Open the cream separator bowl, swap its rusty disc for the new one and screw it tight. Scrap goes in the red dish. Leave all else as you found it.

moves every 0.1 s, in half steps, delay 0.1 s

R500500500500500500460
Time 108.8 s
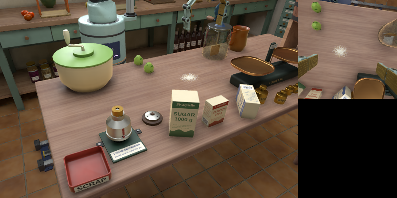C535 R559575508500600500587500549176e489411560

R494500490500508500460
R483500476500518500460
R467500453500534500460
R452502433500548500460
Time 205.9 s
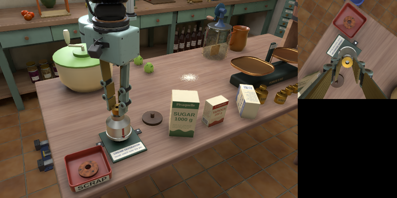C535 R474601389500600499420500560034e453450485

R500504498500582500500
R500504498500584500500
R500504498500584500500
R500504498500584500500
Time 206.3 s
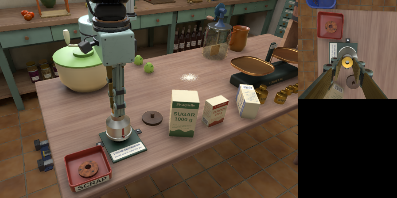C535 R474601389499600500461500592034e453450485

R500504498500584500500
R500504498500584500500
R500504498500584500500
R500504498500584500500
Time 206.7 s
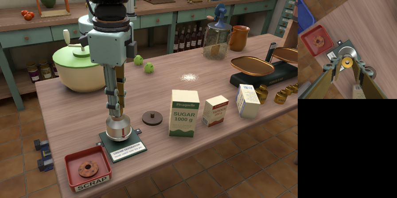C535 R474601390499600500528500596034e453450485

R500504498500584500500
R500504498500584500500
R500504498500584500500
R500502498500586500500
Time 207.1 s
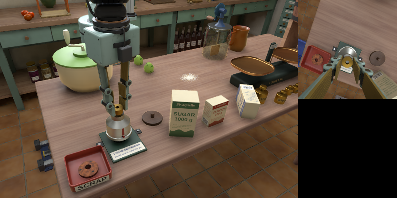C535 R474601390499600500578500563034e453451485

R500502498500586500500
R500502498500586500500
R500502498500588500500
R500502498500588500500
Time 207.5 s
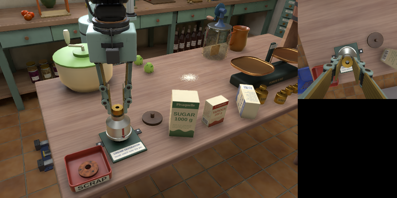C535 R474601390500600501600500506034e453451485

R500502498500586500500
R500502498500586500500
R500502498500586500500
R500502498500586500500
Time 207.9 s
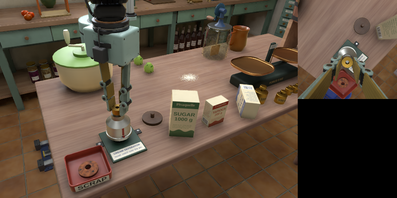C535 R474601390500600501584500446034e453451485

R498502498500584500500
R498502498500584500500
R500502498500584500500
R500502498500584500500
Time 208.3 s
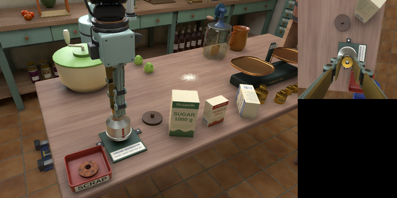C535 R474601390501600500538500407034e452451485

R500502498500584500500
R498502498500584500500
R498502498500584500500
R498502498500584500500
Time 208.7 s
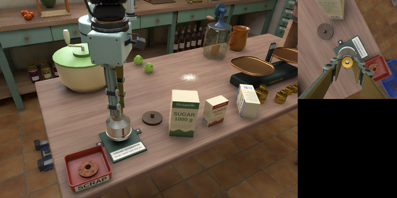C535 R474601389501600500478500402034e452450485

R500502498500582500500
R500502500500582500500
R500502500500584500500
R498502500500574500500
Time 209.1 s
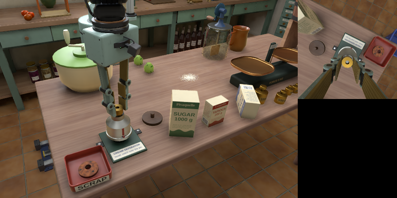C535 R474601389501600500427500432034e452450485

R498502500500544500500
hold
hold
R500502500500500500513
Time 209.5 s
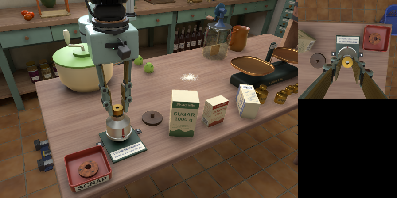C535 R474602389500600499408500461034e452450485

hold
hold
hold
R500500500500498500500
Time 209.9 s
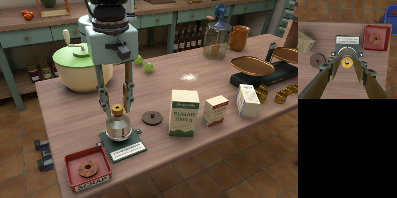C535 R474602389500600499408500461048e452450485

R500500500500474500500
R500500500500442500500
R500500500500422500500
R500500500500418500500
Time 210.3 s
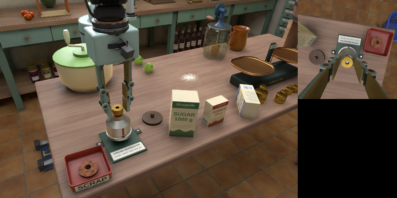C535 R474602389501600499417500444048e452450485

R500500500500418500500
R500500500500418500500
R500500500500416500500
R500500500500416500500
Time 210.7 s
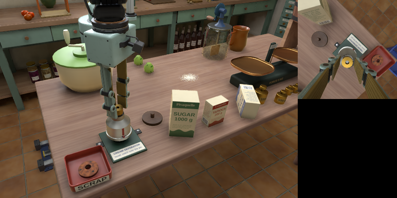C535 R474602389501600500457500410048e452450485

R500498500500418500500
R500500500500418500500
R500500500500418500500
R500500500500418500500
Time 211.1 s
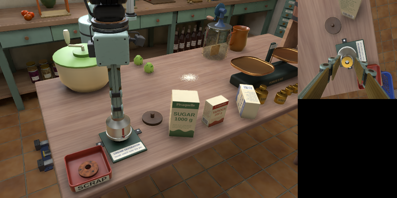C535 R474602389501600500516500401048e452451485

R500500500500416500500
R500500500500416500500
R500500500500416500500
R500500500500416500500
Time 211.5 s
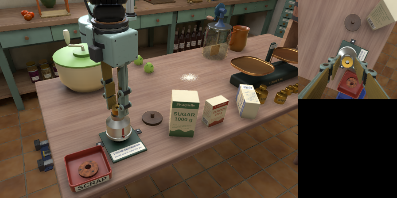C535 R474602389501600500570500429048e452451484

R500500500500416500500
R500500500500416500500
R500500500500416500500
R500500500500418500500
